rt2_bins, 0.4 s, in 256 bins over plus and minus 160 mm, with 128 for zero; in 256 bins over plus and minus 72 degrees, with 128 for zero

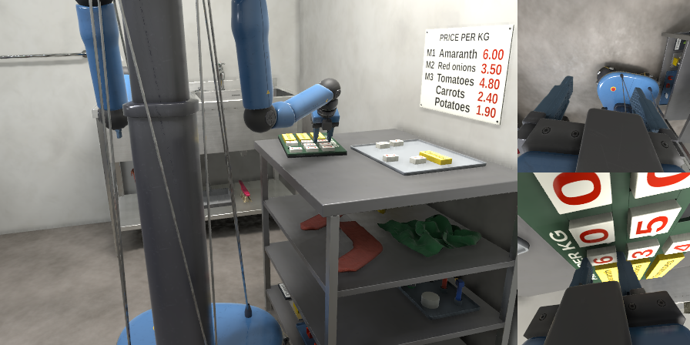R 425 -444 859, 50 5 -87, -11 99 0, 41. L 450 293 883, 0 0 -100, 0 -100 0, 94. Base. Camera -1142 -297 1216, 95 6 -30, 5 -100 -3

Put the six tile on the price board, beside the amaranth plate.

0 128 128 128 128 128 128 104 128 128 128 128 128 128 0 128 128 128
